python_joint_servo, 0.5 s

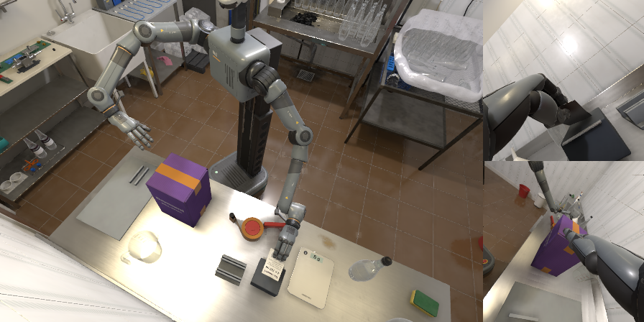R joints 101 35 -126 57 2 66 75, 617 -2 340, -3 9 -100, -28 95 10, 27, tips 58 103 74, 33 140 100, 6 153 102, -22 144 97. L joints -18 51 -4 59 55 41 8, 400 750 134, 75 37 -55, -50 -24 -83, 0, tips 17 -39 122, 24 -52 124, 6 -56 124, -13 -54 120. Torso joints 818. Base. Camera 706 819 1195, -38 -42 -83, -79 62 4
right.servo_j([1.771, 0.612, -2.198, 0.988, 0.043, 1.144, 1.317])
right.gripper.move(0.027)
right.move_thumb(0.058, 0.103, 0.074)
right.move_index(0.033, 0.140, 0.100)
right.move_middle(0.006, 0.153, 0.102)
right.move_ring(-0.022, 0.144, 0.097)
left.servo_j([-0.313, 0.892, -0.071, 1.023, 0.964, 0.716, 0.146])
left.gripper.move(0.000)
left.move_thumb(0.017, -0.039, 0.122)
left.move_index(0.024, -0.052, 0.124)
left.move_middle(0.006, -0.056, 0.124)
left.move_ring(-0.013, -0.054, 0.120)
torso.move(0.818)
base.move(0.000, 0.000, 0.000)

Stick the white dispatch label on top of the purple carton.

right.servo_j([1.771, 0.613, -2.197, 0.992, 0.042, 1.142, 1.316])
right.move_thumb(0.057, 0.104, 0.074)
right.move_index(0.033, 0.143, 0.096)
right.move_ring(-0.022, 0.145, 0.097)
left.servo_j([-0.623, 0.946, 0.136, 1.429, 0.984, 0.630, 0.116])
left.move_thumb(0.018, -0.048, 0.119)
left.move_index(0.024, -0.046, 0.122)
left.move_middle(0.006, -0.052, 0.123)
